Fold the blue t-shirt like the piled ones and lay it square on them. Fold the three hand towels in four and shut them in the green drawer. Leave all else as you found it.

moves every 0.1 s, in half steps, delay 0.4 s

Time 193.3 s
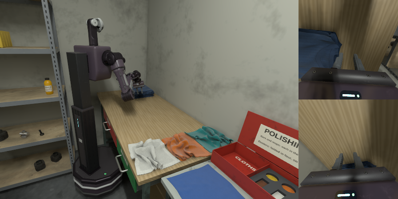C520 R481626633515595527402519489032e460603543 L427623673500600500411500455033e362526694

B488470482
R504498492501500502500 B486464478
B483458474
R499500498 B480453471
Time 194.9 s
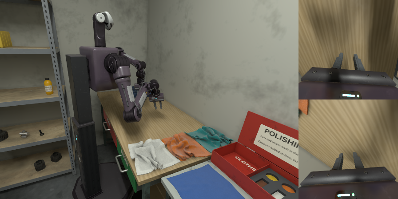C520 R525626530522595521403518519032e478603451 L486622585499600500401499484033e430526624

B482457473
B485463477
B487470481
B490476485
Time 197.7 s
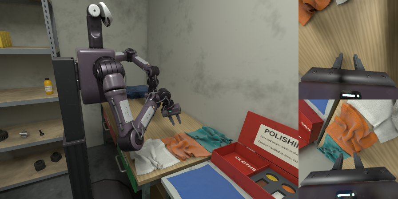C520 R550618462548587510414544526032e483600388 L509623518499600500400499504033e462526568

R530446578496462456500e548460487
R516458580495458463500e547456484
R501476575496454472500e543452483
R486498564493452481500e537448477
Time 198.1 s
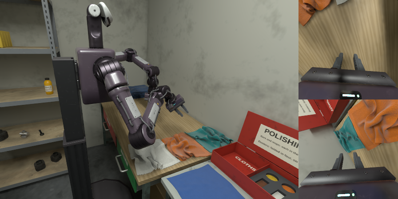C520 R563605474572568516431572507032e495593385 L509622518499600500400499504033e462526568

R476522546489452490500e533444476
R472546522487454500500e530440474
R469564495483460512500e524440472
R468576463477468522500e522438472
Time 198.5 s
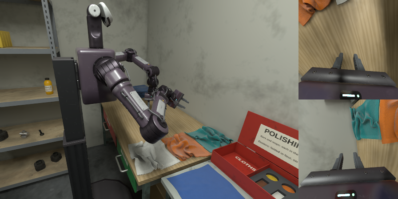C520 R566598490578549538452587485032e507582381 L509623518499600500400499504033e462526568

R469582433472476531500e515438472
R472582408470486537500e509442471
R471576387469496539500e504446473
R469564371468506540500e500448476
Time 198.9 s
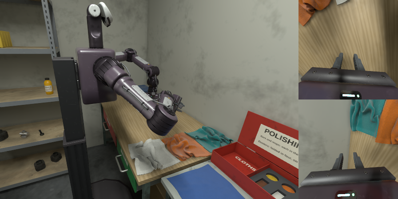C520 R560609492562557554458582461032e513568375 L509623518499600500400499504033e462526568

R468550364468512540500e496456480
R465536365469518539500e494462480
R465524371472522538500e494466484
R464514382473522534500e493472486
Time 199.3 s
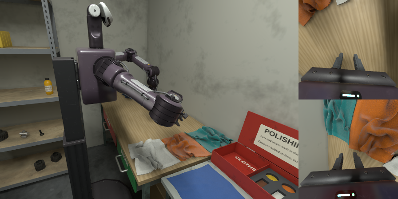C520 R555626471539581543443558442032e515555368 L509623518499600500400499504033e462526568

R463506395476522528500e492478488
R466500412478520523500
R470494431483518518500
R476494452487514514500
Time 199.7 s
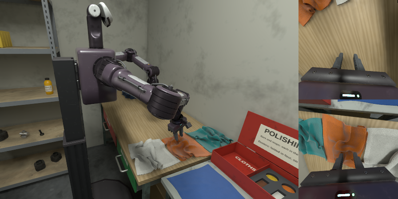C520 R548634441518597519422526443032e513546362 L509622518499600500400499504033e462526568

R484496468491510509500
R491496485
hold
hold
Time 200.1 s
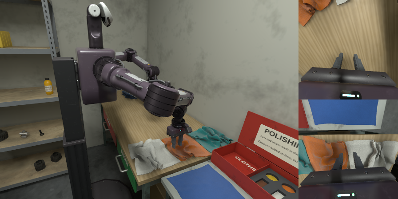C520 R542634423503600503412504453032e510542358 L509622518499600500400499504033e462526568

R497498503500500500500
hold
R497500501500500500503 L499498497
L501498489500498500500e513494486
R497502501500500500504 L504500478500496500500e517490482
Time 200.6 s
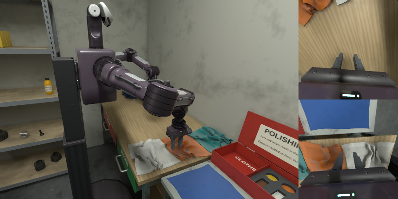C520 R540633420500600500410500456032e509541357 L509622518499600500400499504033e462526568

R497504501 L508502464500492500500
R496506500500500500506 L510504454500490500500
R497506503 L512504446501488498500
R497508503 L512506441500488500503e534504454
R497508501e511498510 L512508441500488500500e538494447
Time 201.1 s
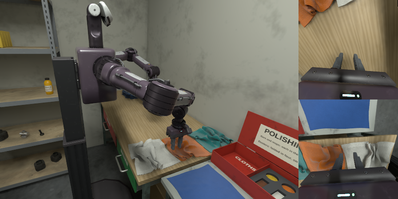C520 R541634420500600500410500456032e509541358 L510622516500600500400500502033e464525566

R497508501e508498506 L511510443501486498500e533498452
R497508501500500500500 L509512442499486497500e527512455
R496510500 L507516446498486499500e525520456
R497508501 L506516448500488500500
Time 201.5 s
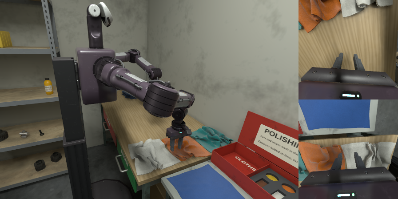C520 R540636420500600500410500456038e509542358 L513624504499600500400499494033e471526558

R497508501 L504518449500488500500
R497508501 L504518449500488500500
R497508501 L503520451498486499503
R497508501 L502522453499486497500
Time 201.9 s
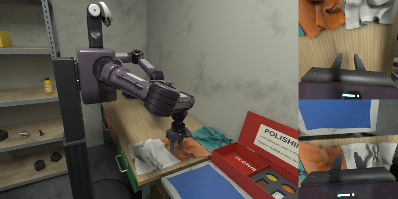C520 R540638420500600500410500456038e510542359 L516627492500600500401500483036e478528547

R497508501 L499524455501484498500
R497508501 L497530459500484500500
R497508501 L496536461500484500503
R497506501 L496536465500484500500
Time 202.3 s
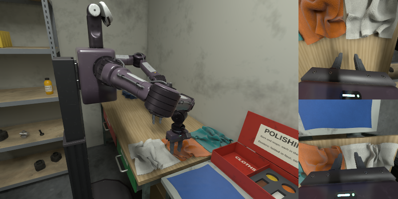C520 R540640420500600500410500456038e511543359 L518631480499600500404499474036e482533538

R497504501 L495530473499488497500
R497502501 L494520484499492497500
L495512491500496500500
R497500501 L497504497500498500500
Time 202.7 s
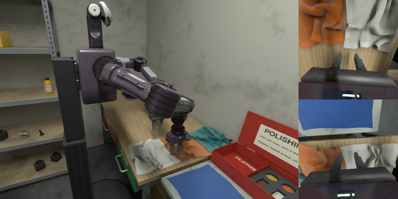C520 R540643420500600500410500456038e511543360 L518638471500600500407500462039e484539529

hold
R497498501
hold
hold
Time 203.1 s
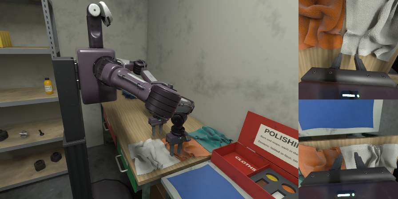C520 R540644420500600500410500456038e511544360 L518643466500600500410500456039e484543524

hold
L497498503
hold
L497498503
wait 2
R496502500 L497504501
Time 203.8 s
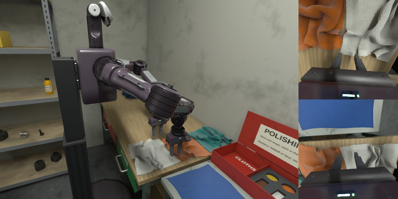C520 R540644420500600500410500456038e511544360 L518643466500600500410500455039e484543524

R496506500 L497508501
R496512500 L496512500
R496516500 L497516501
R494520499 L497520501e501506489
R495520497 L497520501
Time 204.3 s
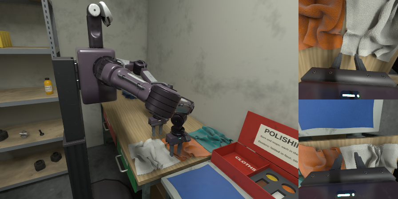C520 R540644420500600500410500456038e511544360 L517644466500600500410500455039e484544524

R496518498 L497518501
R496518500 L495518502
R494518499 L495520502
R494516499 L497518501e496522494
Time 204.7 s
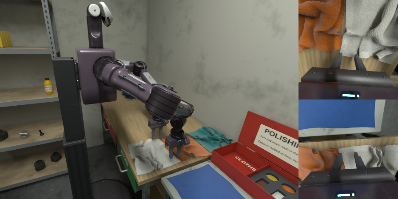C520 R540648420499600500410500456038e511545360 L517648466500600500410500456039e484545523

R496514500 L497514501e495524497
R497510501 L497510501e495522497
R498504499498500499500 L497504503e497512497
Le500504496
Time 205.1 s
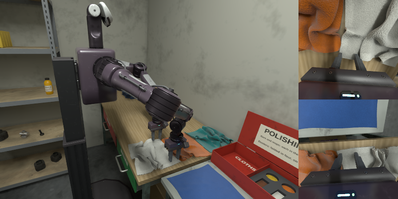C520 R539653419500600500410500456038e512547361 L517653466500600500410500456039e484548522

L497498501500500500497
L497498501500500500496
L497498501500500500508
hold
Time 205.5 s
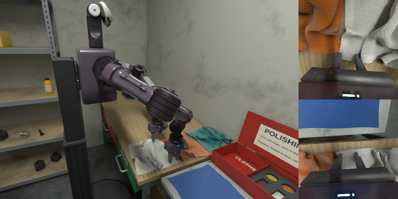C520 R539655419500600500410500456038e512547362 L517655466500600500410500455039e483552522

L497498501500500500503
hold
hold
hold
hold
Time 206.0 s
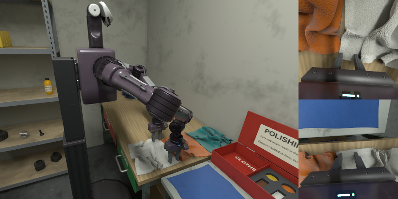C520 R539655419500600499410500456038e512547362 L517655466500600500410500455035e483552522

L497500501
R497502501 L497502501
L497504501
R497502501 L497506501
R497502501
R497502501 L497504501
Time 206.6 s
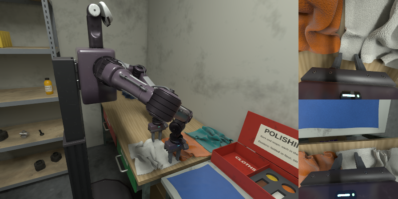C520 R539655419500600499410500456038e512547362 L517655466500600500410500455038e483552522

R497502501 L497504501
L496504500
hold
R497502501 L497504501
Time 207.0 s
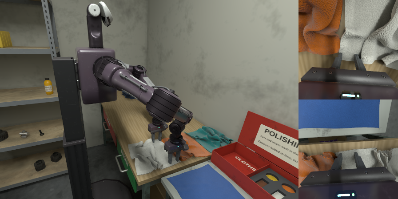C520 R539656419500600499410500456038e512548362 L517656466500600500410500455038e482552522

hold
R497502501
hold
R497504501
R497504501500500500495 L497504501498500499495
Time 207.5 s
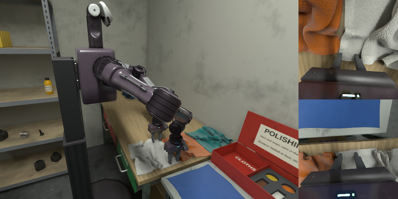C520 R539656419500600499410500456038e512548362 L517656466500600500410500455038e482552522

hold
L497504501500500500500
R497502501
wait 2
R497504501
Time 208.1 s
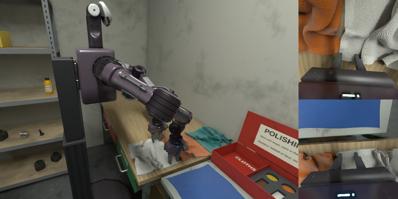C520 R539656419500600499410500456038e512548362 L517656466500600500410500455038e482553522

hold
hold
hold
R497502501500500500497 L497504501500500500496
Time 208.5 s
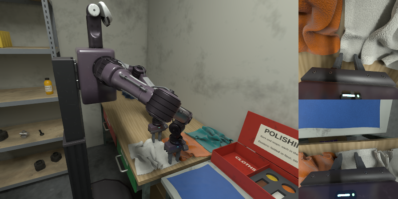C520 R539656419500600499410500456035e512548362 L517656466500600500411500455033e482553522

hold
hold
hold
R497504501
hold
